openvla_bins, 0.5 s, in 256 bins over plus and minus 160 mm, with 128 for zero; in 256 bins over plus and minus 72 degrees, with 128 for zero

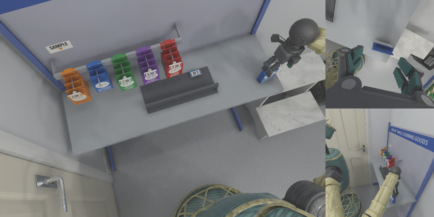R 473 -173 1067, 4 34 94, 91 -40 10, 90. Camera 1115, -5 -34 -94

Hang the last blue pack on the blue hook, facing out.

131 129 128 128 128 128 204
